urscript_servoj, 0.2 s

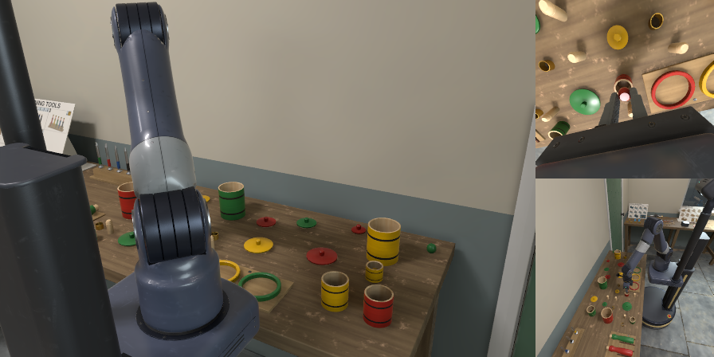R joints -48 43 96 0 41 48, 345 315 877, 0 0 -100, -1 -100 0, 22. Torso joints 530. Base. Camera -416 -482 1432, 79 49 -38, 51 -86 -4
servoj([-0.8349, 0.7450, 1.6756, 0.0004, 0.7234, 0.8416])
rq_move(205)
set_torso([0.530])
set_base([0.000, 0.000, 0.0000])

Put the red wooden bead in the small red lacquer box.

servoj([-0.8381, 0.7819, 1.6701, 0.0005, 0.6919, 0.8445])
rq_move(228)
set_base([0.000, 0.000, 0.0004])
